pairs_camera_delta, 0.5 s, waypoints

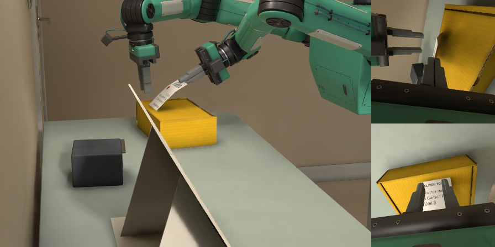R -110 -100 1703, 9 95 29, -31 -25 92, 32. L -5 -120 1735, -84 52 -16, 44 81 38, 0. Base. Camera 495, 0 -96 -26

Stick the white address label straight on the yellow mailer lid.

R: position x=+16 y=+21 z=+13 rotation rx=+0.2 ry=+0.2 rz=+0.1 | L: position x=+16 y=+34 z=+15 | base forward=+0 left=+0 turn_left=+0.0
